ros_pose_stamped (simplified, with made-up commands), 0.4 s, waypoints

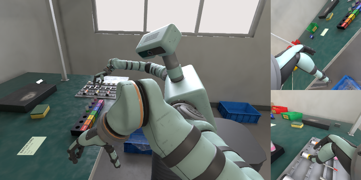R 661 -222 64, -5 62 -78, 99 12 2, 14, tips 13 21 104, 13 59 106, 6 37 62. L 355 433 194, 0 0 -100, -100 0 0, 81, tips 13 10 103, 18 -89 104, 3 -90 105. Base. Camera 224 648 494, 17 -88 -44, -98 -19 1
right_pose: {position: {x: 0.6612, y: -0.2224, z: 0.0645}, orientation: {x: -0.625, y: -0.708, z: -0.226, w: 0.238}}
right_gripper: {position: 0.0144}
right_thumb: {thumb_x: 0.0128, thumb_y: 0.0206, thumb_z: 0.1043}
right_index: {index_x: 0.0131, index_y: 0.0586, index_z: 0.1058}
right_middle: {middle_x: 0.0056, middle_y: 0.0366, middle_z: 0.0618}
left_pose: {position: {x: 0.3551, y: 0.4333, z: 0.1941}, orientation: {x: 0.707, y: -0.707, z: 0.000, w: 0.001}}
left_gripper: {position: 0.0806}
left_thumb: {thumb_x: 0.0127, thumb_y: 0.0103, thumb_z: 0.1033}
left_index: {index_x: 0.0178, index_y: -0.0890, index_z: 0.1043}
left_middle: {middle_x: 0.0034, middle_y: -0.0895, middle_z: 0.1053}
base: {forward: 0.0000, left: 0.0000, turn_left: 0.000}

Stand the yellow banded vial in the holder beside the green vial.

right_pose: {position: {x: 0.6626, y: -0.2252, z: 0.0548}, orientation: {x: -0.635, y: -0.695, z: -0.229, w: 0.249}}
right_thumb: {thumb_x: 0.0126, thumb_y: 0.0207, thumb_z: 0.1042}
right_index: {index_x: 0.0131, index_y: 0.0588, index_z: 0.1057}
right_middle: {middle_x: 0.0056, middle_y: 0.0367, middle_z: 0.0619}
left_pose: {position: {x: 0.3551, y: 0.4336, z: 0.1938}, orientation: {x: 0.707, y: -0.707, z: 0.000, w: 0.001}}
base: {forward: 0.0000, left: -0.0001, turn_left: 0.000}
